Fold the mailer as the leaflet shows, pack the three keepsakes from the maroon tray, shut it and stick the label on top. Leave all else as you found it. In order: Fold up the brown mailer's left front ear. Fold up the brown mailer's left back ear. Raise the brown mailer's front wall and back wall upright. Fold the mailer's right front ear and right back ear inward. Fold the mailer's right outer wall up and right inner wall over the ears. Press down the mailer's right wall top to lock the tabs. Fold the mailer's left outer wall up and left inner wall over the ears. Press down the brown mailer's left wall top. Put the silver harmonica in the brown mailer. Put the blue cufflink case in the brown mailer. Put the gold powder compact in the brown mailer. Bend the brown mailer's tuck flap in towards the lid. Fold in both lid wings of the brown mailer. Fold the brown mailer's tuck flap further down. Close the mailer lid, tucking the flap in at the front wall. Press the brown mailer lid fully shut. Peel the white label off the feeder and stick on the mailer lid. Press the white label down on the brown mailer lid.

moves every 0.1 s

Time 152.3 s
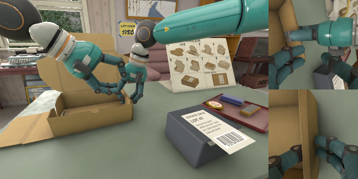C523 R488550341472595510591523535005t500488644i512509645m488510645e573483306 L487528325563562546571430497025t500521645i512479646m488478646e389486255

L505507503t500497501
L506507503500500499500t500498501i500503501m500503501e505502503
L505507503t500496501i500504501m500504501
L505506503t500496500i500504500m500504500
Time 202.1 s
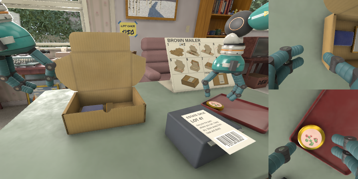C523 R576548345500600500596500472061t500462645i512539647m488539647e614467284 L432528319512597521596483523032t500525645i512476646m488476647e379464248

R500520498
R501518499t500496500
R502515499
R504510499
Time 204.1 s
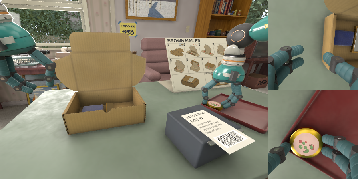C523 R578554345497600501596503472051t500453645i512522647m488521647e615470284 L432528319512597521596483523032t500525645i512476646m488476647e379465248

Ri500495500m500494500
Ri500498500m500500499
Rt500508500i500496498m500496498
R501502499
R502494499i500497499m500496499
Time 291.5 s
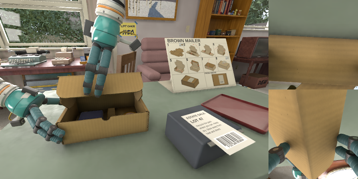C523 R471523314470595490520497402078t500451645i512547647m488546647e559445306 L448554318583553515481501598126t500583640i512419641m488417640e382503239

Rt500502501
R500500500501500500500t500501500i500500499m500496500
R500501500503500500500t500506500i500496500
R500502499505500501500
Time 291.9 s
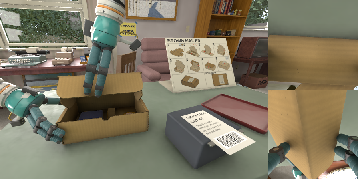C523 R471523314470595492520498402077t500452646i512547647m488544647e559444305 L448554318583553515481501598126t500583640i512419641m488417640e382503239

R500503498507500502500t500506500i500495500m500497500
R500503499508499502500t500506500i500495500e499489497
R500504499510500502500i500495500m500497500
R500506500513500503500t500506500i500494500m500497500
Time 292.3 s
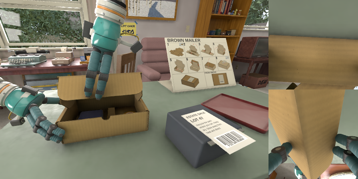C523 R471524314468595502521509403070t500455646i512544647m488541647e558439304 L448553318583553515481501598126t500583640i512419641m488417640e382503239

R500507500516500504500i500494500m500497500
R500508500518499505500t500506499i500494499m500496499
R500507501517499505500t500506499i500494499m500496499
R500506501515499505500t500506499i500494500m500496500
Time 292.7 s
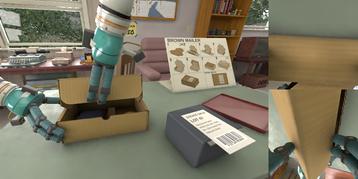C523 R472527314461588527520537409060t500461645i512539646m488536646e557436303 L448553318583553516481501598126t500583640i512419641m488417640e382502239

R500503501509500504500t500506499i500494500m500496500
Rm500496500 Lt500489505i500511505
R499500501t500505500i500494500m500496500
Rt500505500
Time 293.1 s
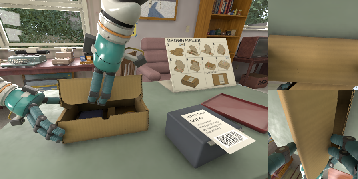C523 R471528315458584534518544412053t500464645i512536646m488532646e558438304 L448553318583553515481501598126t500583640i512419642m488417640e382502239

Rt500505500i500494500m500498500
Rt500506500i500494500m500498500
R500502500
R500504499499500499500
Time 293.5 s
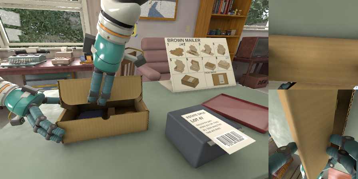C523 R471528315458584534518544412050t500465645i512535647m488530646e558438304 L448553318583553515481501598126t500583640i512419642m488417640e382502239

R500505498
R500506498498500499500t500504499i500495499e496500500
R500506497e496500500
R500506498498500499500
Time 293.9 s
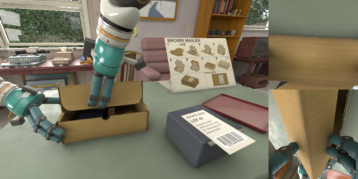C523 R472530314459585532519542411047t500467645i512534646m488529646e556439304 L448553318583553515481501598126t500583640i512419642m488417640e382502239

R500507497497500499500
R500506498495500499500
R501508498493500498500
R501509498491500497500t500504500i500494500m500497500
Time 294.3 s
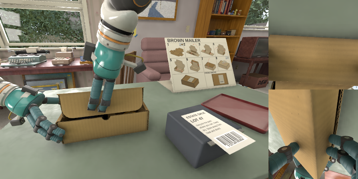C523 R472533312461588526519535408046t500468645i512533646m488530646e556439304 L448553318583553515481501598126t500584640i512419642m488417640e382502239

R500509498489500496500t500504500
R501511497488500496500
R501512496490500497500t500505500e494503501
R502514496493500497500i500497499e494506502
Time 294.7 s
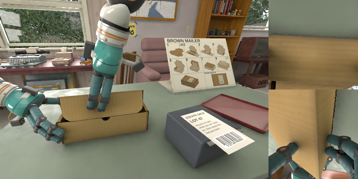C523 R472533312463592516520524405046t500466644i512530647m488527646e554438304 L448553319583553515481501598126t500584640i512420642m488417640e382503239

R502515495494500497500t500507500e496509503
R502516494493500497500
R502517493492499497500t500507500i500501500m500501500
R503518492492499497500t500503501i500504501m500505500
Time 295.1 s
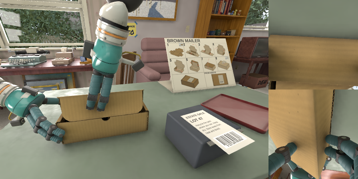C523 R472533311464593513520521404047t500463644i512528646m488527646e554438304 L448553318583553515481501598126t500584639i512420642m488417640e382503239

R503519492491500497500t500502501i500506501m500507500
R503520492t500501501i500500501m500499500
R503522492494499496500t500508500i500495499m500493499
R504524493497500495500t500510501i500494499
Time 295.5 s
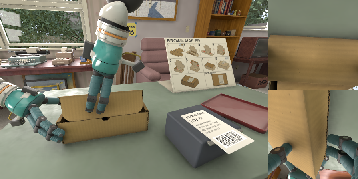C523 R472533310465593511520519404056t500456644i512530647m488528646e554438304 L448553319583553515481501598126t500585639i512420642m488417640e382503240

R505527493501501494500t500512501
R507531492505501493500i500498500m500498500
R509532493505501493500e480510502
R509531493503501494500e483513503 L500500502
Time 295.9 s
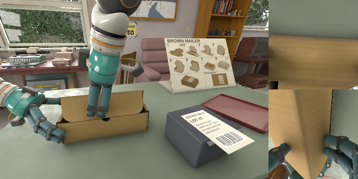C523 R472536309468591527519534408056t500452643i512526646m488524646e548436303 L448553319583553515481501598126t500585639i512421643m488416640e382503240

R509529495499502494500e488515504
R508526497494502495500e494513504 Li500508503m500511505
R508525498e496510503
hold
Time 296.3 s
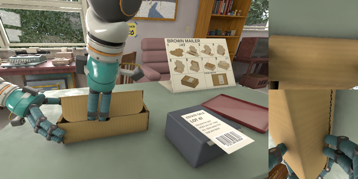C523 R472537309469589533519540410060t500448643i512527646m488524646e545437303 L448554319583553515481501598126t500585639i512421643m488416640e383503240

R508524498
R507520498492501496500
R506516499494501497500t500515501
R504511499495501498500t500505501
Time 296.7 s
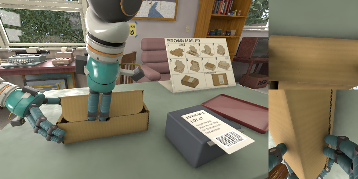C523 R473537309469589534520541411060t500448643i512527646m488524646e545437303 L448553318583553515481501598126t500585639i512420642m488416640e383503240

R502505499496501499500t500507502m500501501
R501500502498500501500t500511502i500497500m500498500
R500496505499499503500 Lt500487506i500510504
R499494507500498505500t500509501e513498501
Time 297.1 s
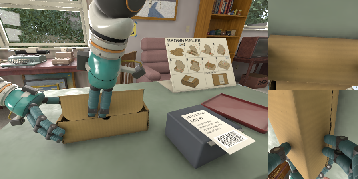C523 R472535309466587534519542411053t500455645i512526647m488523646e548437303 L448553319583553515481501598126t500584640i512420642m488417641e382502239

R499492510502497507500t500507500i500495499m500497500e518501502
R499494509503497507500i500493499m500497500e515504502
R499497507503498505500t500505500i500494499m500496500
R499501504502499503500t500505500i500494500m500496500
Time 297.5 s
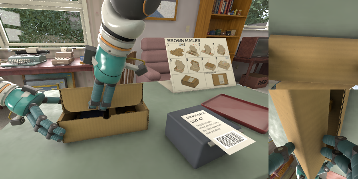C523 R472532313457582537518548414043t500461645i512523646m488519646e554438303 L448553319583553516481501598126t500584640i512420642m488417641e382502239

R499503502t500505500m500496500
R500506500497500499500i500494499m500496499
R500508499493500497500t500505499i500494499m500495499
R500509498491501496500
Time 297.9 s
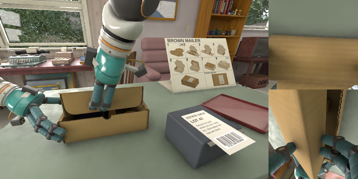C523 R472534313458585533519544412039t500463645i512521646m488518646e554438304 L448553319583553516480501598126t500584640i512420642m488418641e382503239

R500508498490501496500
Rt500503500
R500503500497500499500
hold
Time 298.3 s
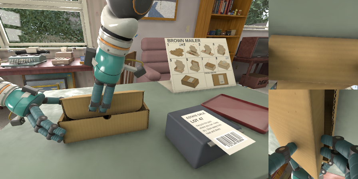C523 R472535312461588525520535408038t500464645i512520646m488518646e552436303 L448553319583553516480501598126t500584640i512420642m488418641e382503239

hold
R500505500502500500500
R500508499504500501500e498508503
R500509499504500501500
